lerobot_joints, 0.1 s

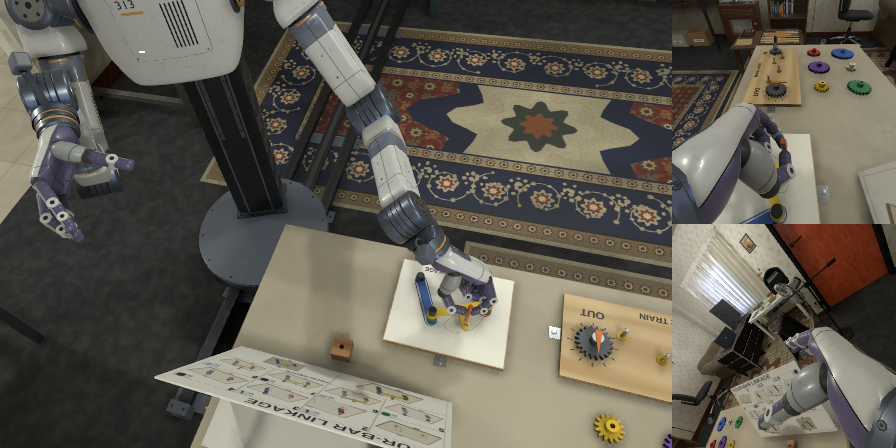R joints 31 1 -20 133 4 -83 96, 553 -35 431, 55 81 -21, 82 -57 -7, 96, tips 15 -12 123, 21 106 124, 4 106 125, -13 107 122, -28 104 102. L joints 25 29 -5 79 -8 -70 101, 655 502 91, 56 -3 -83, -5 -100 1, 0, tips 18 -35 106, 19 -54 108, 7 -45 64, -10 -42 58, -21 -41 52. Torso joints 677. Base. Camera 1022 315 949, -58 -3 -82, 9 99 -10
{"right_j1.pos": 30.6, "right_j2.pos": 1.0, "right_j3.pos": -19.9, "right_j4.pos": 132.6, "right_j5.pos": 3.6, "right_j6.pos": -83.1, "right_j7.pos": 95.6, "right_grip.pos": 100, "right_thumb_x.pos": 14.9, "right_thumb_y.pos": -12.0, "right_thumb_z.pos": 123.1, "right_index_x.pos": 21.1, "right_index_y.pos": 105.6, "right_index_z.pos": 124.2, "right_middle_x.pos": 3.9, "right_middle_y.pos": 106.3, "right_middle_z.pos": 125.3, "right_ring_x.pos": -12.5, "right_ring_y.pos": 106.7, "right_ring_z.pos": 121.6, "right_little_x.pos": -28.1, "right_little_y.pos": 104.4, "right_little_z.pos": 102.2, "left_j1.pos": 24.8, "left_j2.pos": 29.2, "left_j3.pos": -5.4, "left_j4.pos": 78.5, "left_j5.pos": -7.6, "left_j6.pos": -70.5, "left_j7.pos": 100.6, "left_grip.pos": 0, "left_thumb_x.pos": 17.7, "left_thumb_y.pos": -35.2, "left_thumb_z.pos": 105.6, "left_index_x.pos": 18.8, "left_index_y.pos": -53.7, "left_index_z.pos": 107.9, "left_middle_x.pos": 6.5, "left_middle_y.pos": -44.8, "left_middle_z.pos": 64.0, "left_ring_x.pos": -9.6, "left_ring_y.pos": -41.7, "left_ring_z.pos": 57.9, "left_little_x.pos": -21.5, "left_little_y.pos": -41.2, "left_little_z.pos": 52.2, "t1.pos": 676.6, "forward.pos": 0.0, "left.pos": 0.0, "turn_left.pos": 0.0}

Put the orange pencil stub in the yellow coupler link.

{"right_j1.pos": 30.6, "right_j2.pos": 1.0, "right_j3.pos": -19.9, "right_j4.pos": 132.6, "right_j5.pos": 3.6, "right_j6.pos": -83.1, "right_j7.pos": 95.6, "right_grip.pos": 100, "right_thumb_x.pos": 14.9, "right_thumb_y.pos": -12.0, "right_thumb_z.pos": 123.1, "right_index_x.pos": 21.1, "right_index_y.pos": 105.6, "right_index_z.pos": 124.3, "right_middle_x.pos": 3.9, "right_middle_y.pos": 106.3, "right_middle_z.pos": 125.3, "right_ring_x.pos": -12.6, "right_ring_y.pos": 106.7, "right_ring_z.pos": 121.6, "right_little_x.pos": -28.2, "right_little_y.pos": 104.3, "right_little_z.pos": 102.2, "left_j1.pos": 24.5, "left_j2.pos": 29.2, "left_j3.pos": -5.4, "left_j4.pos": 78.2, "left_j5.pos": -7.8, "left_j6.pos": -70.0, "left_j7.pos": 100.8, "left_grip.pos": 0, "left_thumb_x.pos": 18.1, "left_thumb_y.pos": -38.3, "left_thumb_z.pos": 104.1, "left_index_x.pos": 19.3, "left_index_y.pos": -49.8, "left_index_z.pos": 105.8, "left_middle_x.pos": 6.5, "left_middle_y.pos": -44.9, "left_middle_z.pos": 63.9, "left_ring_x.pos": -10.5, "left_ring_y.pos": -41.2, "left_ring_z.pos": 58.4, "left_little_x.pos": -20.9, "left_little_y.pos": -41.1, "left_little_z.pos": 52.0, "t1.pos": 676.6, "forward.pos": 0.0, "left.pos": 0.0, "turn_left.pos": 0.0}
